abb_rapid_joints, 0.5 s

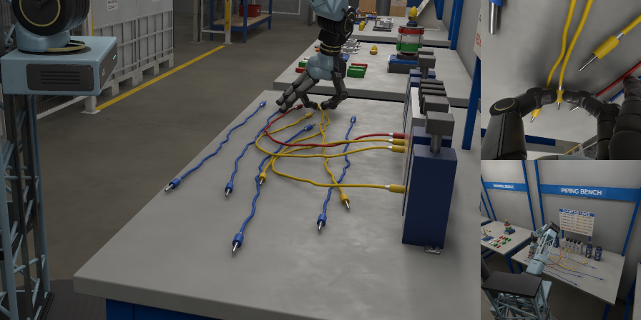R joints 11 65 51 86 -44 51 -136, 753 311 849, -7 19 -98, -99 -9 6, 7, tips 0 -18 158, 30 115 165, 0 12 160, -30 111 169. Torso joints 522. Base. Camera 368 -1426 1293, 9 94 -33, 100 -8 4
MoveAbsJ [10.7,64.6,50.6,86.3,-43.9,50.9,-136.3], vmax, fine, tool0;
g_MoveTo 7.3;
Set_thumb [0.0,-18.3,157.6];
Set_index [30.3,115.1,164.6];
Set_middle [0.0,12.2,159.6];
Set_ring [-30.3,110.5,168.5];
Set_torso [522.0];
Set_base [0.0,0.0,0.0];

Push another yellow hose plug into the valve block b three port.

MoveAbsJ [11.4,62.2,52.1,86.5,-42.2,53.2,-136.7], vmax, fine, tool0;
g_MoveTo 0.0;
Set_thumb [0.0,-12.4,154.9];
Set_index [30.3,99.4,174.7];
Set_middle [0.0,2.9,154.7];
Set_ring [-30.3,102.3,172.7];
